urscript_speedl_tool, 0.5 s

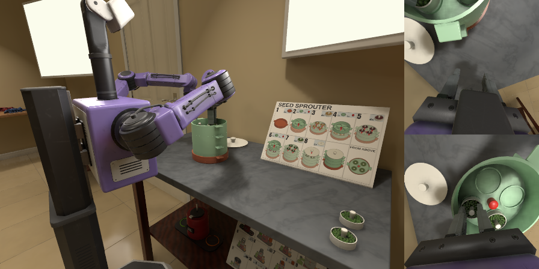R 44 219 996, 1 100 0, -40 0 -92, 26. L -71 228 1114, 1 100 2, -99 1 -12, 53. Base. Camera 396, -1 28 96, 100 4 0

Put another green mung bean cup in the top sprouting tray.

speedl(in_tool([0.046, 0.034, -0.077, -0.01, -0.02, 0.02]), a=5) # right
rq_move(183) # right
speedl(in_tool([-0.006, -0.154, 0.048, 0.12, -0.22, 0.61]), a=5) # left
rq_move(110) # left
set_base([0.000, 0.000, 0.000])
